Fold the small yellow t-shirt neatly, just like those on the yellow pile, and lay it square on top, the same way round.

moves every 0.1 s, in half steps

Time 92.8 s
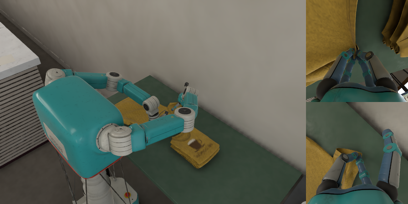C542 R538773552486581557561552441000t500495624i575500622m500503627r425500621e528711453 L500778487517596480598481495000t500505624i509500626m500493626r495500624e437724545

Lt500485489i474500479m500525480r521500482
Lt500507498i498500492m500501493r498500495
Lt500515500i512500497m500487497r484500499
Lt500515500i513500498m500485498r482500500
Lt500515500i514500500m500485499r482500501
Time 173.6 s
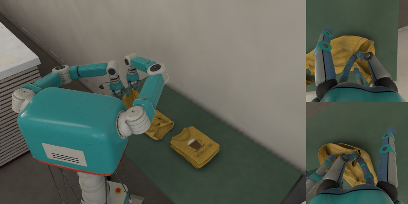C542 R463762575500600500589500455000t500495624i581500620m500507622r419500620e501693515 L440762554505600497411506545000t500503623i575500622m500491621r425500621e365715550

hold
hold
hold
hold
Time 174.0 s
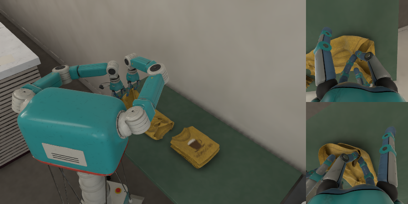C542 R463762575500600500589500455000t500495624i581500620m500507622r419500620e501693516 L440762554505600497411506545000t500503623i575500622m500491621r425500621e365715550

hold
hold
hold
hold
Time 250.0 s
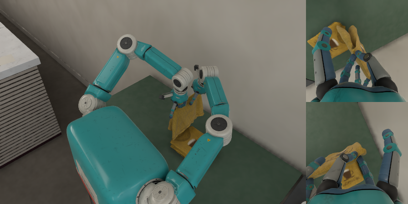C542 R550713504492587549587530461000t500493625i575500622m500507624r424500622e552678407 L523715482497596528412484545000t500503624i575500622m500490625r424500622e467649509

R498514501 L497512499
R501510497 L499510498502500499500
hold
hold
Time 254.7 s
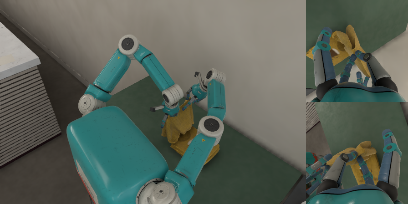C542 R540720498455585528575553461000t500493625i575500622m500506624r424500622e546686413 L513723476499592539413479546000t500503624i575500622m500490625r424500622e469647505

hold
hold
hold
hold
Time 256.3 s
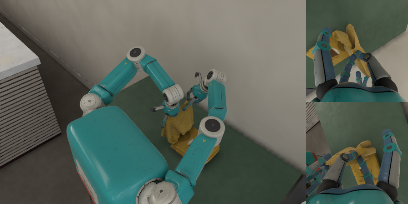C542 R541721497455585527575553460000t500493625i575500622m500506624r424500622e547687413 L514723476498592540414479546000t500503624i575500622m500490625r424500622e477669516

R508506489497498499500 L506496486499500503500e509492486
R509506486497498499500 L509496486499500503500
R509506484496498500500 L511496483500500504500
R513506482 L512496480
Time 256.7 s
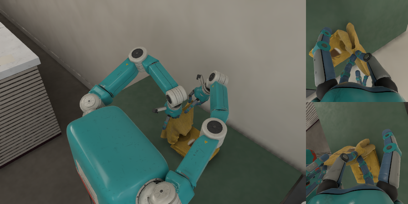C542 R543723494454586525576552460000t500493625i575500622m500506624r424500622e549688412 L516723473496592539414476546000t500503624i575500622m500490625r424500622e480668512

R516504483497498499500 L514498479500498504500
R518500479496498500500 L517498477500498504500
R518500479 L519498476500500504500
R518500479496498500500 L521498475500500504500
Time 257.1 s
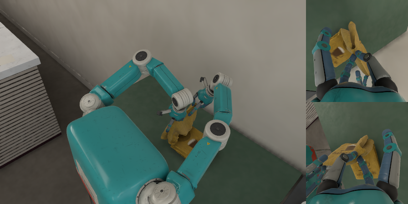C542 R547724490454586522576551460000t500493625i575500622m500506624r424500622e552688409 L520723468492592539415474545000t500503624i575500622m500490625r424500622e484668507

R520500478496498500500 L523500474500500504500
R521500475496498502500 L524502474500500504500
R523504474496498502500 L524504474500500504500
R524506474 L524506472499500503500
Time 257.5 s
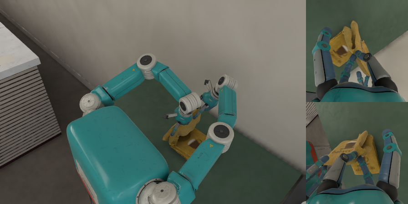C542 R552725485453586519576550459000t500493625i575500622m500506624r424500622e555689407 L525724462489591539416470545000t500503624i575500622m500490625r424500622e489670500

R523508474497498499500 L524508474499498503500
R524508474498498501500 L524510474497498504500
R525510475498498501500 L524512474497500504500
R524512476496498502500 L523514474499500503500
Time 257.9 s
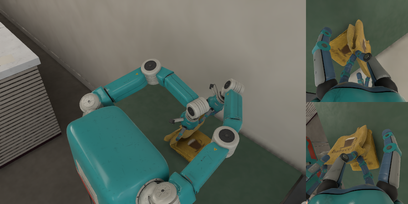C542 R558728480452586517576550460000t500493625i575500622m500506624r424500622e559690403 L531727457486592538416469544000t500503624i575500622m500490625r424500622e494673493

R521514475 L521514475499500503500
R519514476 L520516478
R520514478 L520516478
R519514481 L518516479498498501500
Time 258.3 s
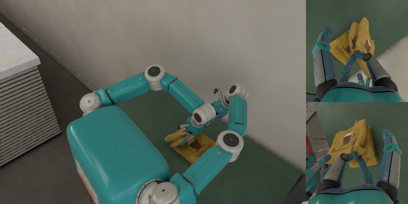C542 R562731476452586516576550459000t500493625i575500622m500506624r424500622e563693399 L536730453484591537417468544000t500503624i575500622m500490625r424500622e497676486

R518516482 L515516481
R516516483 L514516484
R513514482 L515514485498500501500
R512512485 L513514486
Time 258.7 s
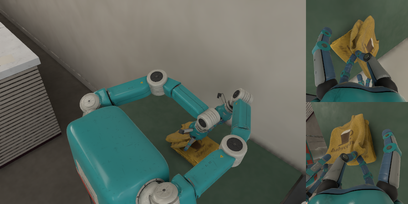C542 R567735471452586516576550459000t500493625i575500622m500506624r424500622e565695396 L540735448483592536416467544000t500503624i575500622m500490625r424500622e500680482

R511512487 L510514485
R508512489 L507512487
R506510490 L507510492
R506506490 L505508493498500501500e505518493
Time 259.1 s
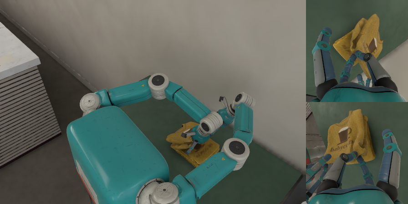C542 R569739469452586516576550459000t500493625i575500622m500506624r424500622e567697394 L542738446483592536417467544000t500503624i575500622m500490625r424500622e501682478

R505504493 L503506494e506522495
R501502497 L502502495
hold
hold
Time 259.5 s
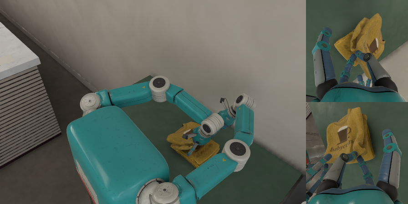C542 R570740468452586516576550459000t500493625i575500622m500506624r424500622e567698393 L543739445482592535417467544000t500503624i575500622m500490625r424500622e501685478

hold
hold
R499496498
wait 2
R501500497 L501500497499500498500
R502502495500502500500 L503502496e501514502
R503506492500504500500 L503506494499500498500e501522502
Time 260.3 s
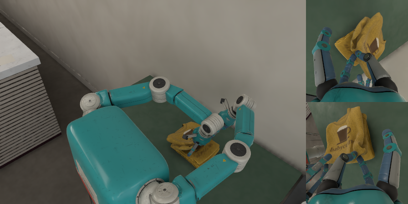C542 R570740468452586516576550459000t500493625i575500622m500506624r424500622e568698392 L544740445483592534416468545000t500503624i575500622m500490625r424500622e502686478

R504508491 L504508491496500497500e503522501
R508512489502504499500 L506512490495500496500e503522501
R508512489503506501500 L508514489497500495500e504520498
R509516486501506502500 L508516489497500495500e503524496
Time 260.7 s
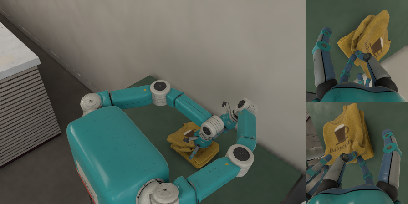C542 R572744466452586519574551456000t500493625i575500622m500506624r424500622e570700389 L545743443486594532415472545000t500503624i575500622m500490625r424500622e502691477

R509518486500506500500 L508516489495500494500
R508522489502508499500 L508520489495502494500
R510522488503508501500 L508524489496502493500e501500497
R510524485503508501500 L508526489494500492500e502490499
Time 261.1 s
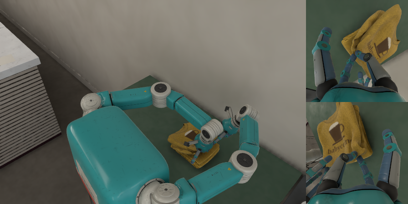C542 R575749463453585523572552453000t500493625i575500622m500506624r424500622e572703384 L548749440491595529415478547000t500503624i575500622m500490625r424500622e502693477

R509526486504510500500 L509524491494500492500e497496506
R507528487504512500500 L507526492492502493500
R507526487504510503500 L506528490492502493500
R506526490504510503500 L503526494491500491500
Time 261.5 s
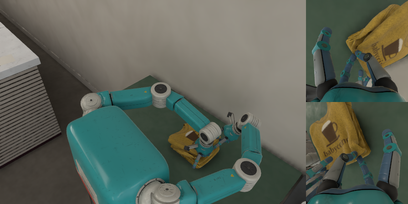C542 R576756461454584529567554449000t500493625i575500622m500506624r424500622e574707378 L550756438497597523414486549000t500503624i575500622m500490625r424500622e502695478

R503526494504510500500 L503526496494500492500
R503526496504510500500 L501526497495502494500
R500524496504510500500 L500524496495502496500
R499520498504508500500 L499520498495502496500
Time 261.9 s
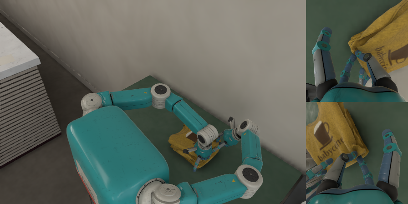C542 R577762460457583535563556446000t500493625i575500622m500506624r424500622e575711374 L550762438501598519414491550000t500503624i575500622m500490625r424500622e502699481

R499520498503506501500 L500518500496502497500
R499518498503506501500 L501516502496500497500e499522507
R499516498503506501500 L500514500
R499512498 L500512500499502498500
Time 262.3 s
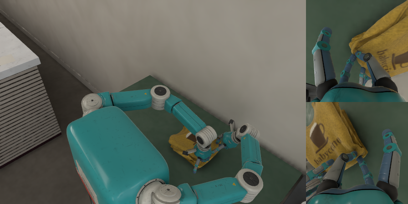C542 R577765460457582539560558445000t500493625i575500622m500506624r424500622e576714372 L551765438503599517414494551000t500503624i575500622m500490625r424500622e501702482

R497514499500502500500 L498510501499502498500
L498510501
hold
hold
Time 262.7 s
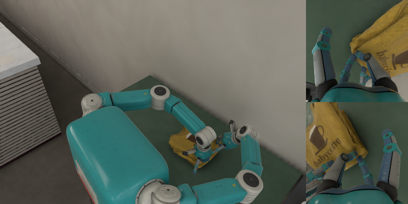C542 R577765460458581540560558445000t500493625i575500622m500506624r424500622e576715371 L551765438504599516414495551000t500502624i575500622m500490625r424500622e501702483

hold
hold
hold
hold
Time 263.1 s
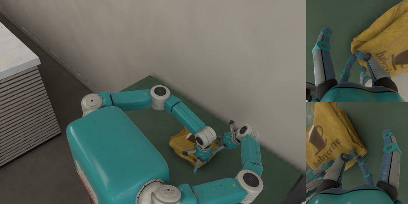C542 R577765460458582539560558445000t500493625i575500622m500506624r424500622e576715371 L551765438504599516414495551000t500502624i575500622m500490625r424500622e501703483

hold
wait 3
R499508498t500530477m500464468 L499504503t500473478m500539466
R499506498t500521485i506500498m500474479r495500498 L499502503500500500500t500482486i506500498m500530477r495500497
R500504496t500503494i512500494m500495493r488500494 L500502500499500498500t500501496i512500494m500509492r486500492
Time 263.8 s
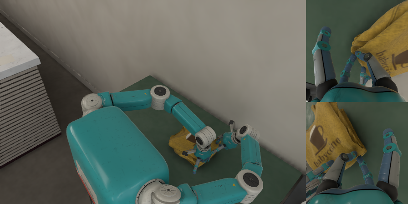C542 R577765460457581539560558445000t500492625i579500621m500506624r422500621e576715371 L551765438504599516414495551000t500503624i579500621m500490625r422500621e501703483

R500502496t500488499i516500490m500512499r482500489 L500500500t500515500i515500491m500492498r486500491
R501498497499500498500t500488498i514500490m500515500r486500490 L502498499t500517500i514500490m500489499r489500493
R501494497t500488499i511500492m500516501 L501494497499500498500t500518501i510500492m500486501r490500492
R499492498t500492499m500508501 L499492498t500515501i507500494m500493501
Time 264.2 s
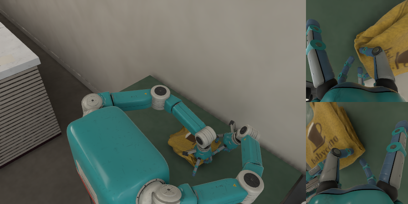C542 R578765460458582539560557444027t500479622i595500610m500520622r408500612e576715371 L551765437505599515414497551025t500519622i593500611m500481623r407500611e501703483

R499492498t500498500m500502501r497500497 L499492498499500498500t500510500i504500497
R501492497t500501501r497500497 L501494497499500498500
R502492495t500503501i502500498 L501494497499500498500t500502500
R503490492 L503494494498500496500t500500501
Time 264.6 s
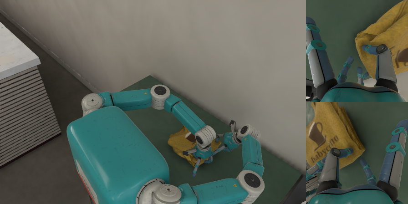C542 R578764459458582539560557444027t500480623i595500610m500520623r408500612e576714370 L552764437507599514414498551033t500526622i597500608m500480623r404500608e501702483

R508490489r494500495 L506494490497500495500t500496501
R512490485 L508492489496500493500t500494501
R514488484r497500497 L507490487496500493500
R512484485r498500498 L506486486494500492500t500497500
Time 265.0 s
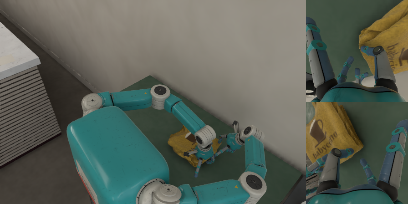C542 R581762456458582539560557444026t500480623i595500610m500520623r405500610e577713368 L554763434511599512414504551028t500521624i597500608m500480623r404500608e501702483

R513480486 L504484486493500490500
R511478492495500496500r498500498 L501482488495500491500
R508476498494500492500r497500497 L494482489498500492500
R508474503491500491500 L491478491501500493500
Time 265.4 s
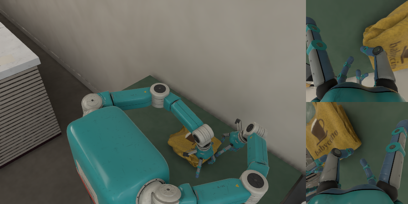C542 R584758455461585536562553442026t500480623i595500610m500520623r406500610e578710368 L554759432518598509415511551027t500520623i597500608m500480623r404500608e501701485

R509474504491500491500 L489474492502498495500
R509472509491500491500r498500498 L487470493
R510472511494500492500 L484470495501500497500
R510474511494500492500 L482472496503500496500
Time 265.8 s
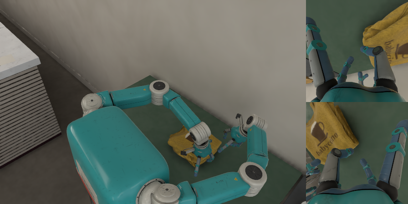C542 R587753457467589531565546439026t500480623i595500610m500520623r406500611e577704372 L551753431521597510415513551027t500520623i597500608m500480623r404500608e501697486

R510476511494500492500 L482474496503500496500
R508478511495500494500 L483476498
R505484509 L484480499
R501490506499500498500 L490488498502500499500
